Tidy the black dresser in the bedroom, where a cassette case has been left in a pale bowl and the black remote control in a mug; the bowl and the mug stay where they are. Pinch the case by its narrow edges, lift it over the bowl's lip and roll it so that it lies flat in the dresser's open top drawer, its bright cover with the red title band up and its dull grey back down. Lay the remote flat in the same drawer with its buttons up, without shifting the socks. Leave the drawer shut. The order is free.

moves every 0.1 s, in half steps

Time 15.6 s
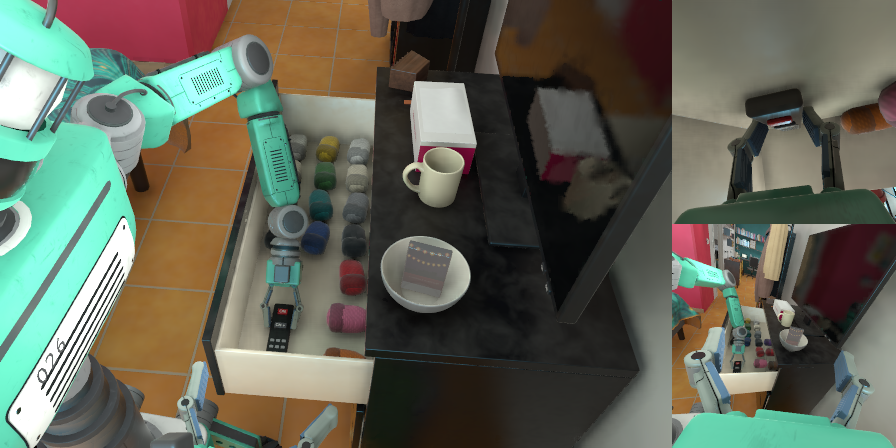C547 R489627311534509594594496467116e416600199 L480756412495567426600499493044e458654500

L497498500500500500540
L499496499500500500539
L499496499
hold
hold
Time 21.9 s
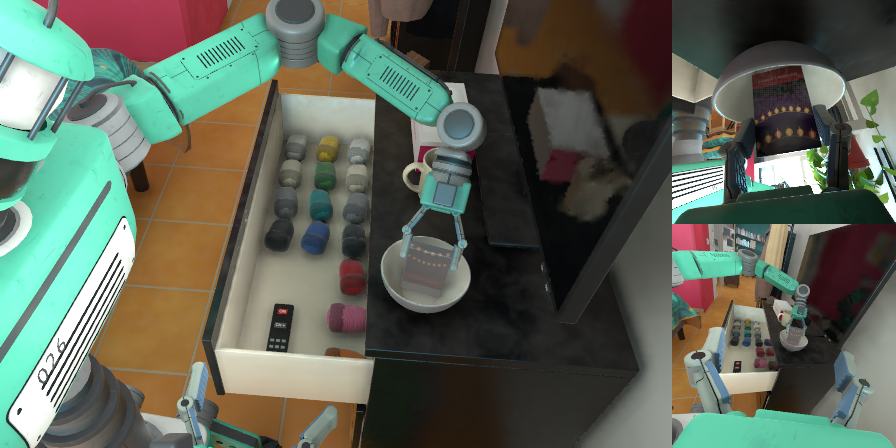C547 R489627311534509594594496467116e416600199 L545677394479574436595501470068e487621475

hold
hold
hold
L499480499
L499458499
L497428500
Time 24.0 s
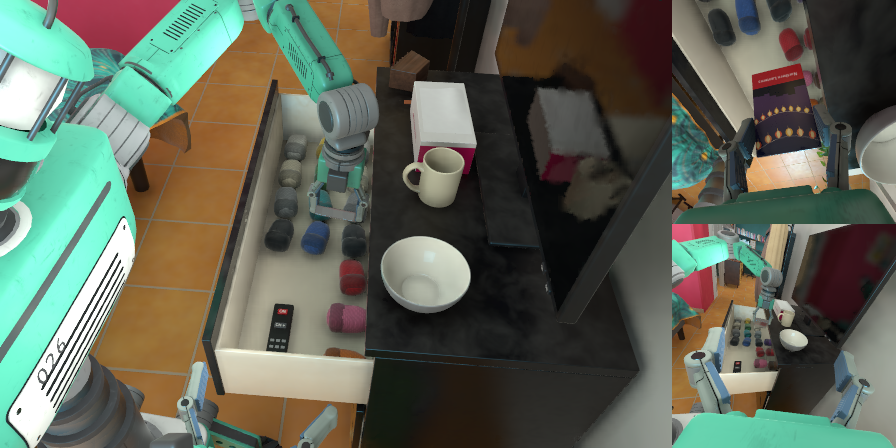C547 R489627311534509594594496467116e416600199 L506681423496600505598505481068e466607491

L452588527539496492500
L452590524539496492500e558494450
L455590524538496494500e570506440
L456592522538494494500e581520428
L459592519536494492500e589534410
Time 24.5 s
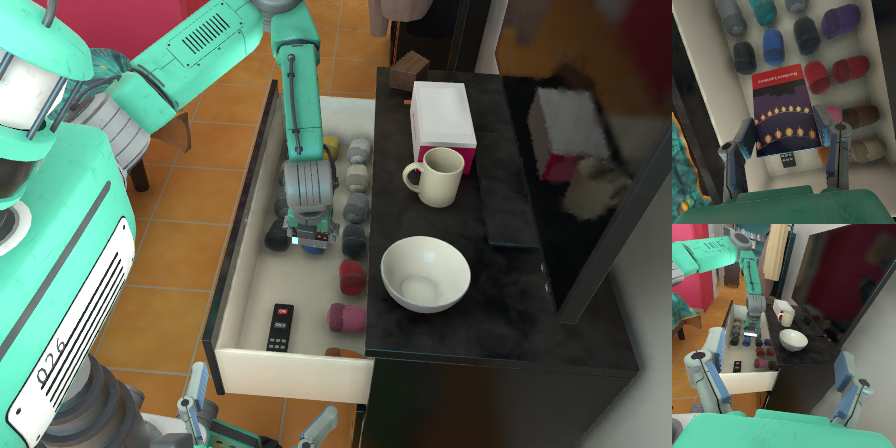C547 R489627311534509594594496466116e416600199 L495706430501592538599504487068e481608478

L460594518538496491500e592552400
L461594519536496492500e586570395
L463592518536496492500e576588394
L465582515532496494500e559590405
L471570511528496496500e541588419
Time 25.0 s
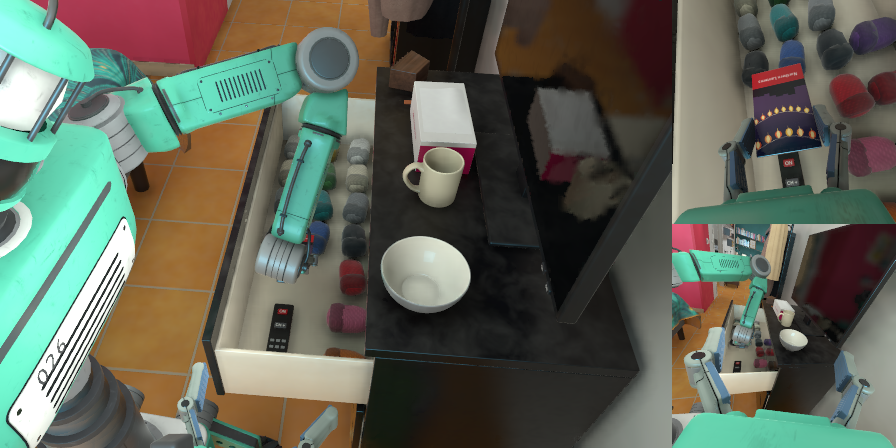C547 R489627311534509594594496466116e416600199 L486730435505575566600501491068e501626452

L479550508520496496500e524566446
L486532506514498496500e512550465
L492514503
L496504502
hold
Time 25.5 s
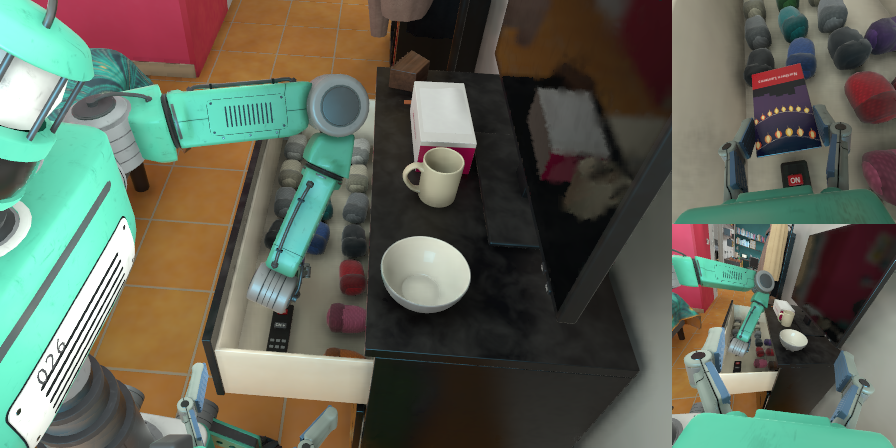C547 R489627311534509594594496467116e416600199 L483738436505567574600500493068e504637444

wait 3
L501498501
hold
hold
L497498500
hold
L499500501
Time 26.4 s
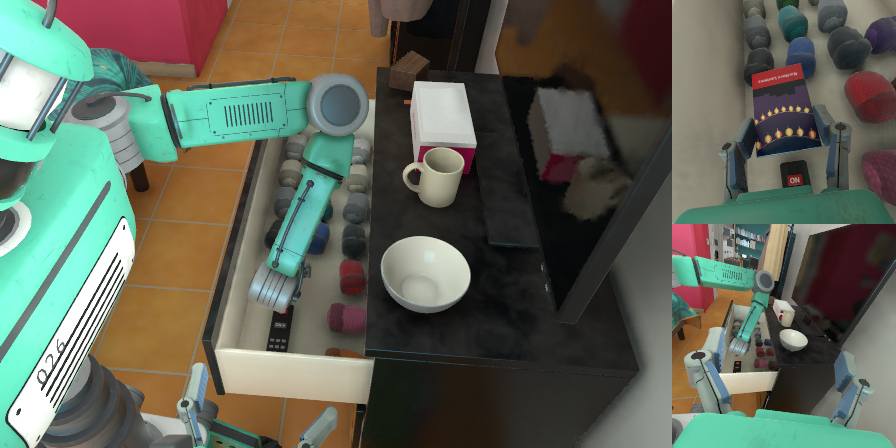C547 R489627311534509594594496467116e416600199 L483738436505567574600500493068e504637444

L499514501
L499530501
L499544501
L500550500e501544490
L500548500
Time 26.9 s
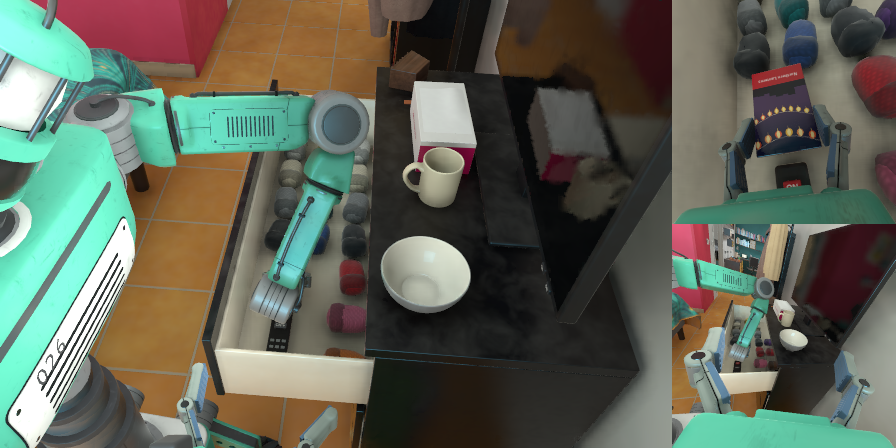C547 R489627311534509594594496466116e416600199 L483748436505567574600500493068e505644441

L499542501
L500534500
L499528499
L500520500
L499514501
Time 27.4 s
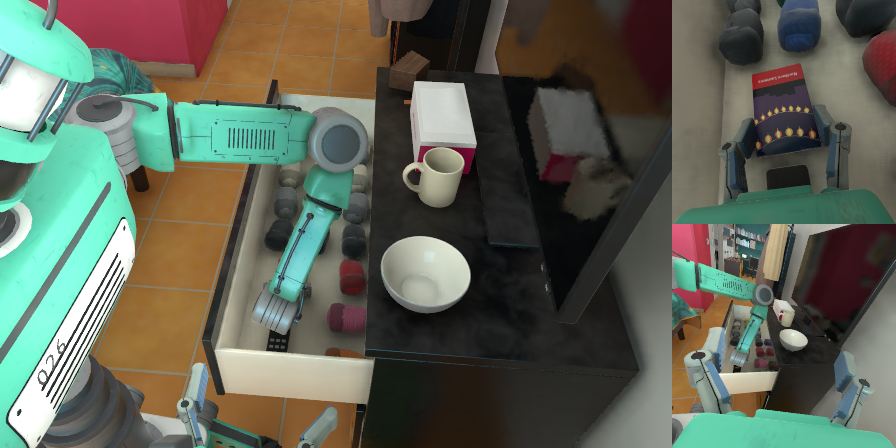C547 R489627311534509594594496467116e416600199 L483756436505567574600500493068e505651438

L499506501
hold
hold
L499498501
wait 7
L499498501500500500514
hold
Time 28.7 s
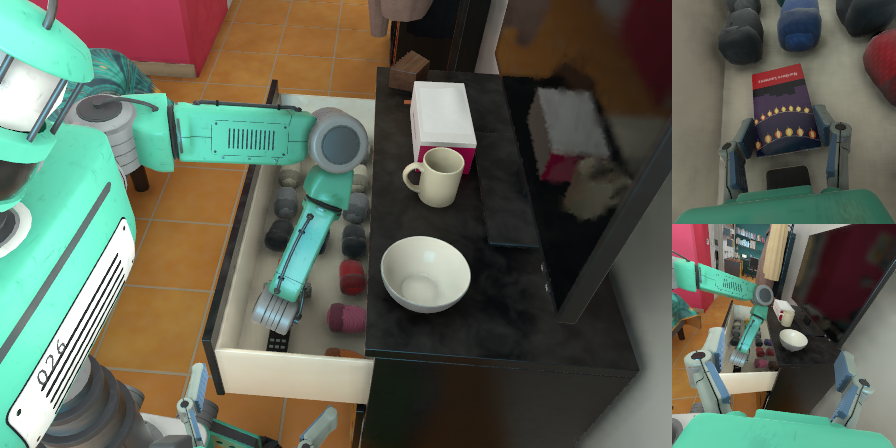C547 R489627311534509594594496467116e416600199 L483756436505567574600500493068e505651438

hold
hold
L500494500
L500482500
L500462500
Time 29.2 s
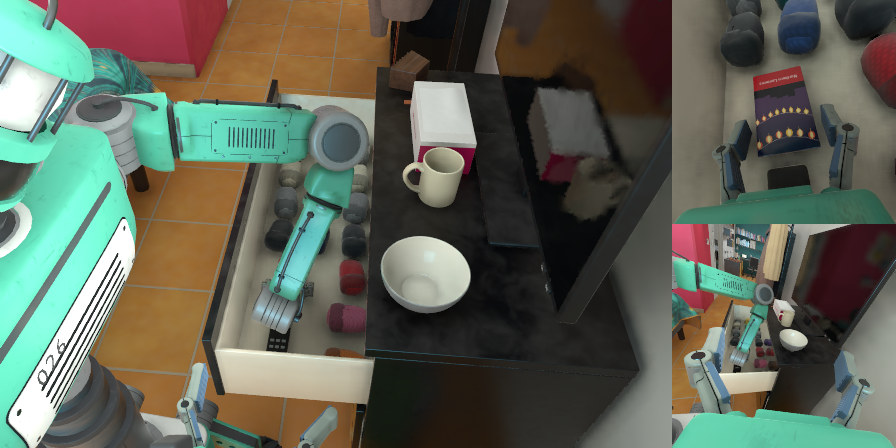C547 R489627311534509594594496467116e416600199 L483754436505567574600500493082e505650438

L503436505499500499500e500446527
L508414512493498499500e494422548
L518402525483496498500e476394583
L526400537473494497500e451380615
L532402545467492495500e421384639
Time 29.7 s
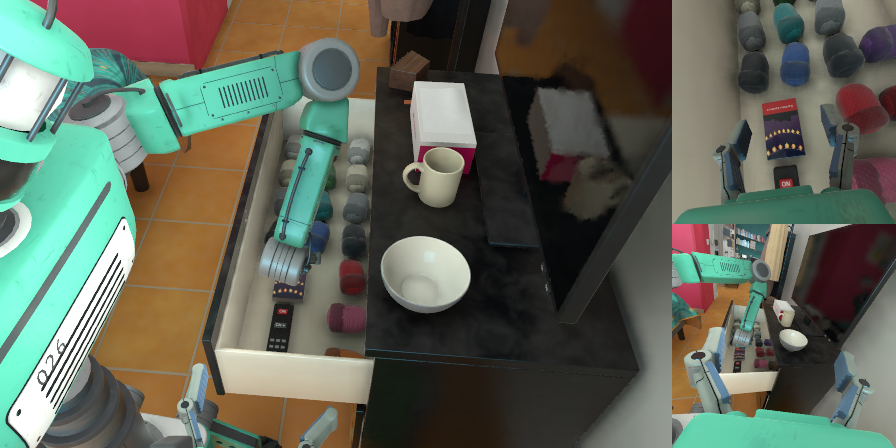C547 R489627311534509594594496467116e416600199 L488732441504577564600498496082e500628455

L535404548466492496500e393396649
L538404548466494496500e369418649
L538406548466494496500
L535410548467492495500
L535412545469492496500e351512606
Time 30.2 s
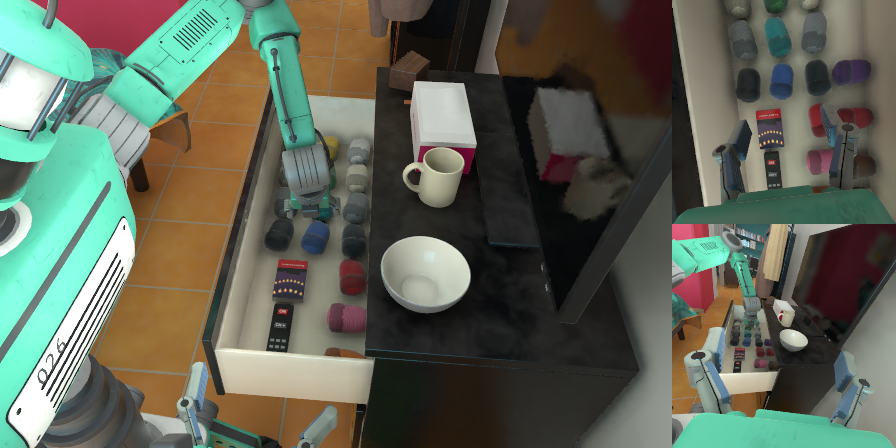C547 R489627311534509594594496467116e416600199 L497709453505593537600494504082e466610492

L533416544471494496500e366544586
L531422541473494497500e388588571
L523438531479494497500e419608551
L515458522486496498500e458604526
L506478514e484558509
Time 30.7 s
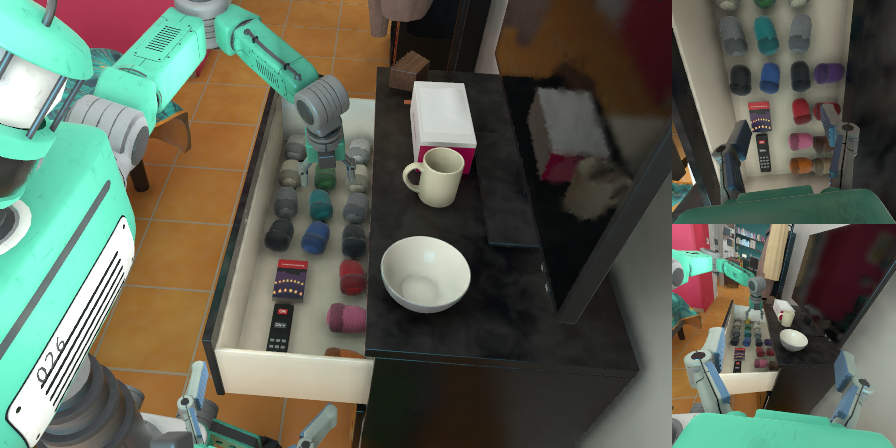C547 R489627311534509594594496467116e417600199 L504694460506598517599492508082e440632509

hold
hold
hold
hold
hold
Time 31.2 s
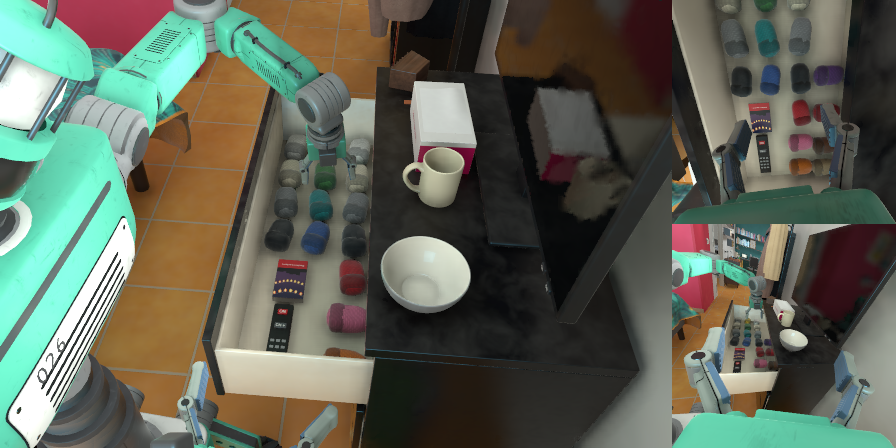C547 R489627311534509594594496467116e416600199 L504693461506598518599492509082e439635509

L485496508494498500460
L472496513490498499460e462646498
L457502518484496499460e441658490
L441502530481496497500e416622483
L426502538476494497460e388606480
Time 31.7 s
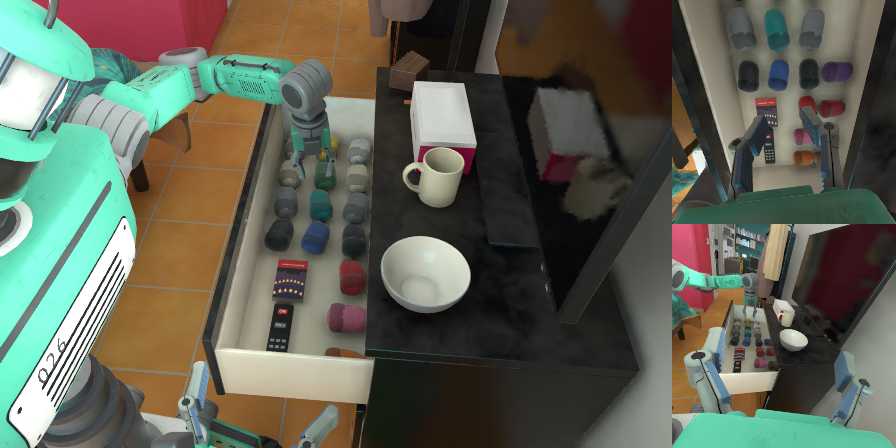C547 R489627311534509594594496467116e416600199 L495694466508600506599492512042e427665507

L409502547471492496460e371578473
L401502551469490496460e359554468
L399502552467490497460e352528467
L401502551467492497462e352504464
L401506551466492496500e358484458
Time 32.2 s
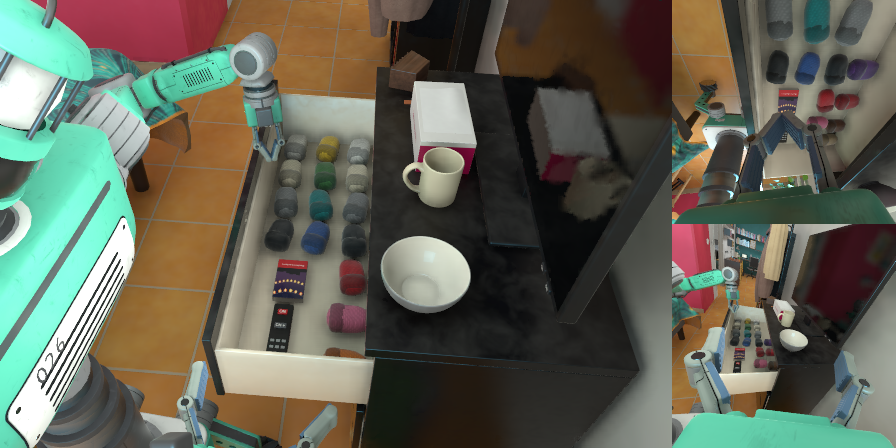C547 R489627311534509594594496467116e416600199 L470695479512597478597493522000e391678499

L402512549466492496500e362470454
L403522548466492496500e376456453
L409536545467492495500e388444454
L420554535467492495500e409428464
L438572525467492495500e440406486
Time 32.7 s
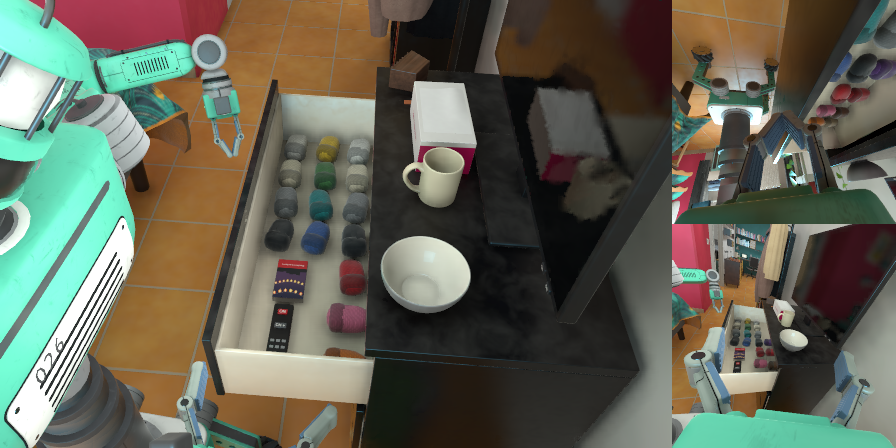C547 R489627311534509594594496467116e417600199 L448705490518585451595497530000e360666488

L465588512470492497500e481422510
L492586503477494498500e513450525
L521562497487496499500e533468535
L541534496496496499500e543474539
L552512493499494499500e544472537
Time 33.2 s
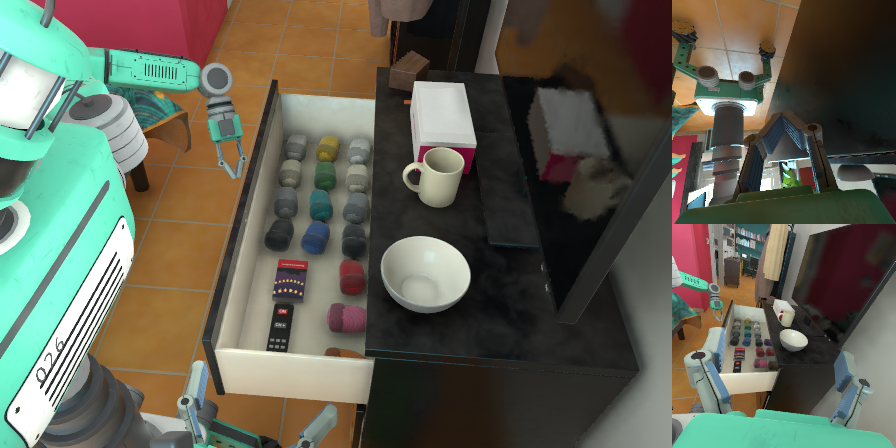C547 R489627311534509594594496466116e417600199 L451722491522576439594500535000e363653494

L556502491500490497500e541476532
L563496490500486497500
L582496490500482497500
L603496487499482499500
L615496485499480499500
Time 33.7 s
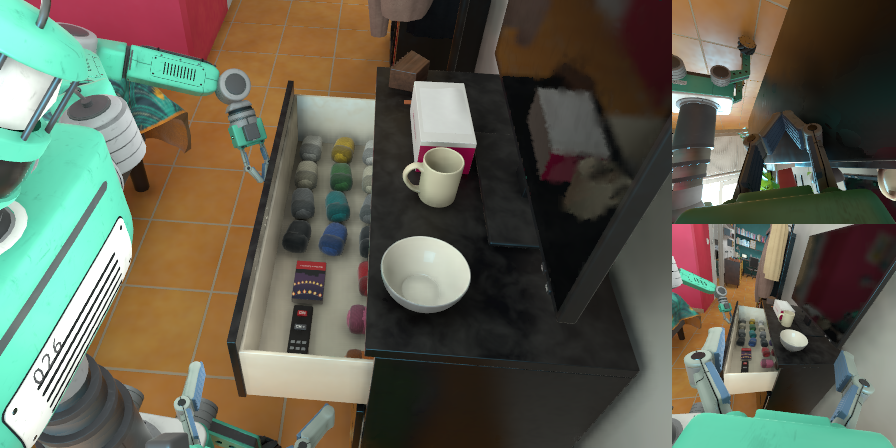C547 R488627311534509594594496466116e417600199 L468722489532575443587500549000e373650500

L620496484499480499500
L621496485497478497500e577510531
L620494484498476496500e578512527
L615494485498476496500
L610494486498478496500
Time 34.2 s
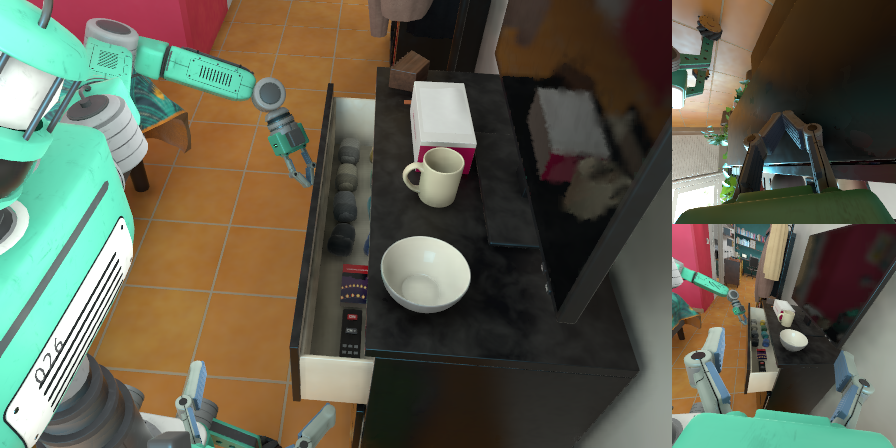C547 R488627311534509594594496466116e417600199 L495722486544574449576500565000e391652507

L604494486498478496500
L596494486498480496500
L587494490498482496500
L579492490498484496500
L573492490498486496500
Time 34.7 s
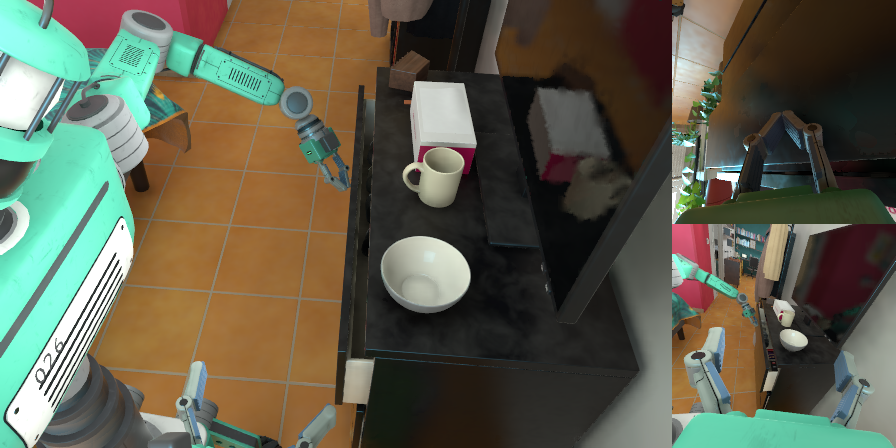C547 R488627311534509594594496466116e417600199 L514722484552572455565500576000e407649511

L566492492498486496500
L559492491498488496500
L551492494500490497500
L542492495500492497500
L535492497
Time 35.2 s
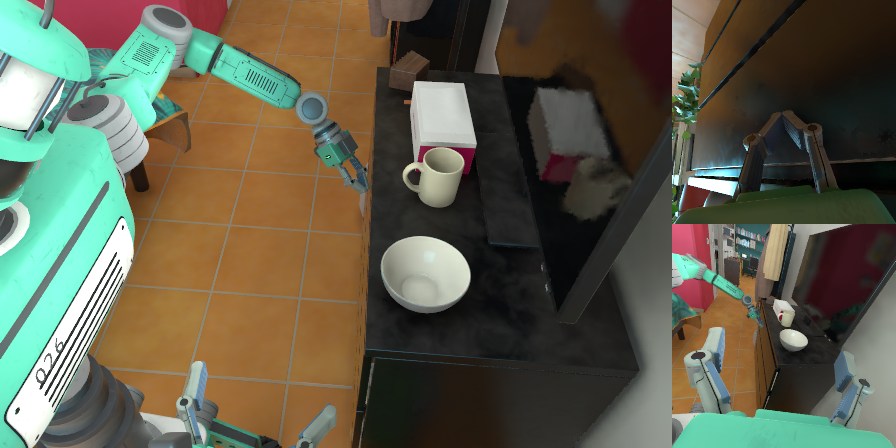C547 R489627311534509594594496466116e417600199 L524722483556572459558501581000e418647512

L528492496500496497500
L530492497
hold
hold
L503486500500498494540
L473478500500498494540
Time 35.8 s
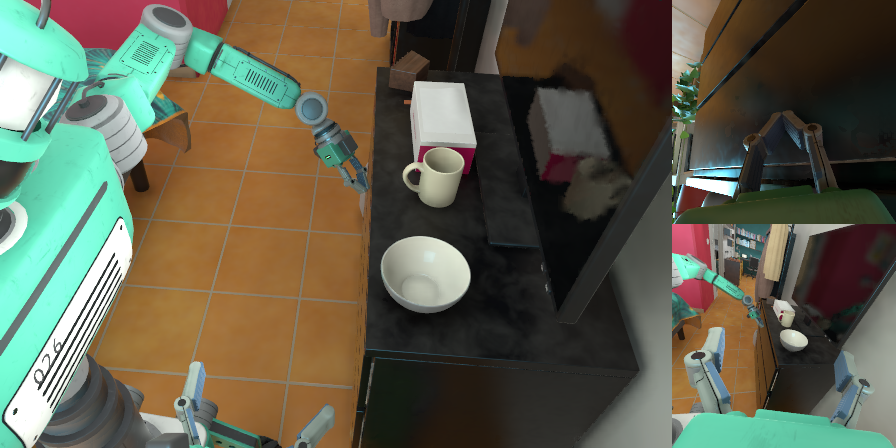C547 R488627311534509594594496467116e417600199 L524722483557572460557500582000e417647512

L431470502500500497540
L395468506500500500540
L394468507500500500540
L411472503500500500540
L436480502500502500532
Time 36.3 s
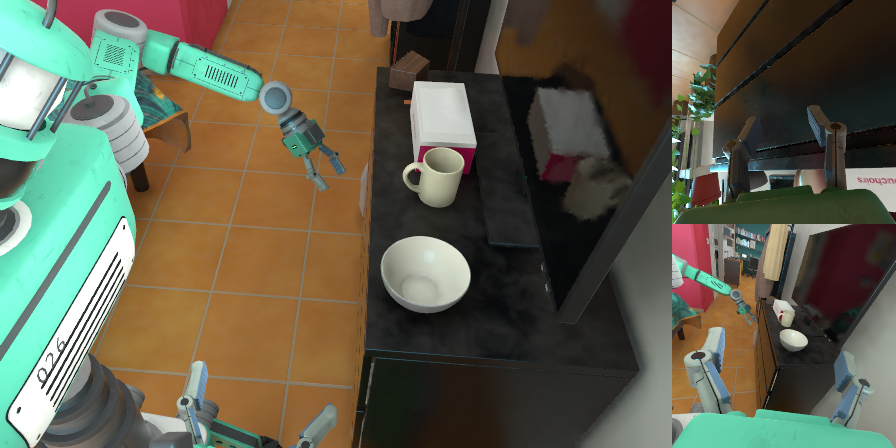C547 R489627311534509594594496466116e416600199 L504716484558571460557500582066e393648508

L457486499
L479492500
hold
hold
L499496499
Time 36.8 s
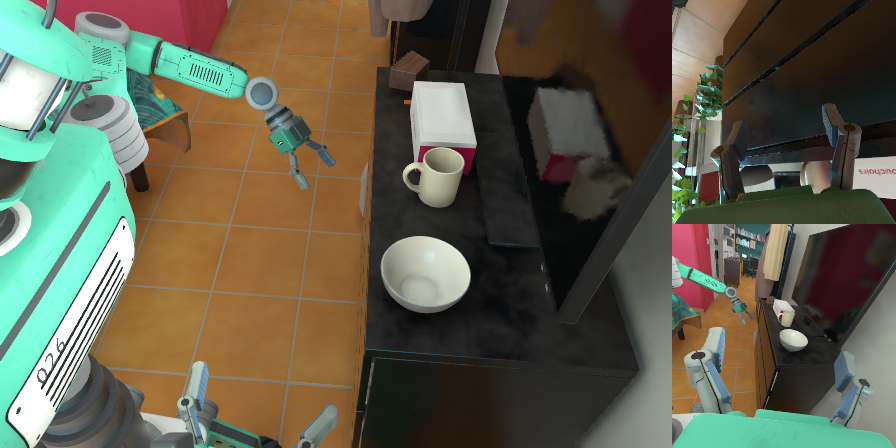C547 R489627311534509594594496467116e416600199 L498714485558571460558500582085e387648507

hold
hold
L497496497
hold
hold
hold
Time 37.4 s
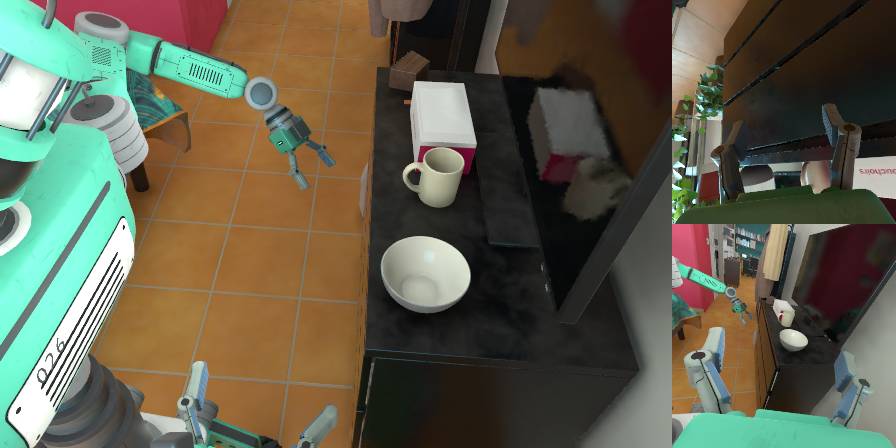C547 R489627311534509594594496467116e416600199 L498714484558571459558500582085e386648507

L499496499
hold
hold
hold
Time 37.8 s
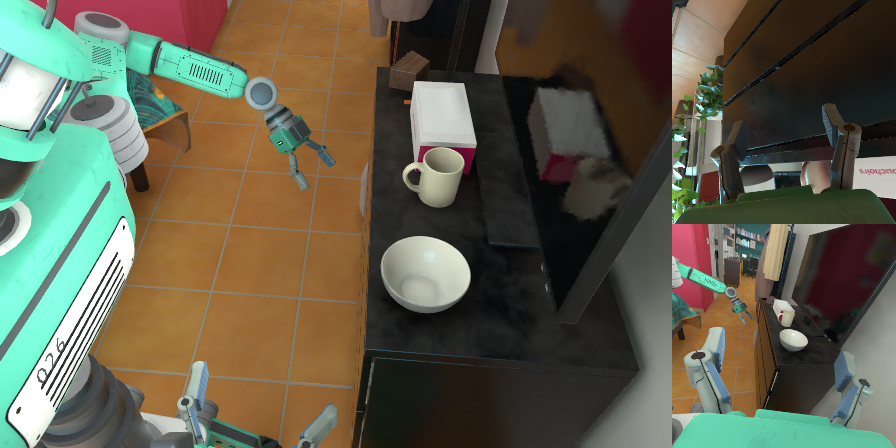C547 R489627311534509594594496467116e416600199 L498714484558571460558500582085e386648507

hold
hold
hold
hold
hold
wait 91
done
